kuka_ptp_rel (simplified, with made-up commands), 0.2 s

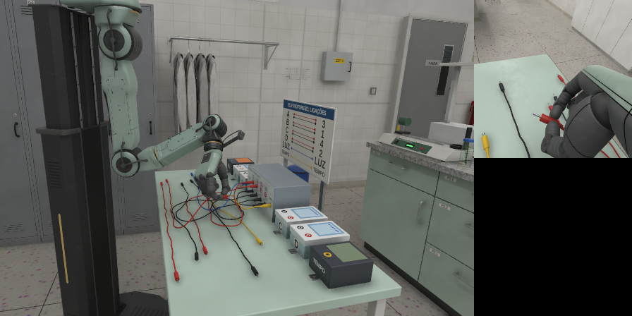R joints -10 -5 125 -43 -113 107, 455 -83 137, 38 -7 -92, -33 -94 -6, 0, tips 22 43 128, 25 66 131, 8 54 76, -13 51 68. Torso joints 705. Base. Camera 680 -1023 528, -18 95 -25, 98 20 3

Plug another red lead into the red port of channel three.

PTP_REL {A1 -5.42, A2 -0.10, A3 0.59, A4 2.14, A5 0.81, A6 -2.60}
